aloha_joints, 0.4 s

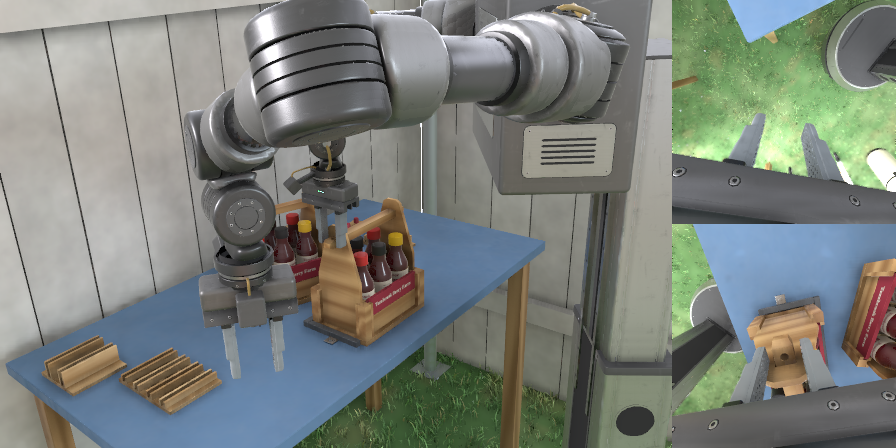R joints 92 21 -118 121 -65 -12 -48, 407 -159 226, 0 0 -100, 81 -59 0, 36. L joints 105 50 -123 116 -66 -1 80, 449 360 281, -1 0 -100, -95 -30 1, 42. Torso joints 927. Base. Camera 264 1042 741, 10 -92 -37, -99 -9 -5
[1.826, 0.879, -2.155, 2.021, -1.156, -0.012, 1.396, 0.38, 1.608, 0.366, -2.052, 2.103, -1.139, -0.206, -0.832, 0.33, 0.927, 0.000, 0.000, 0.000]

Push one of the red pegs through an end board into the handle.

[1.827, 0.875, -2.154, 2.023, -1.158, -0.012, 1.402, 0.38, 1.729, 0.461, -2.003, 2.213, -1.191, -0.105, -0.769, 0.30, 0.926, 0.000, 0.000, 0.000]
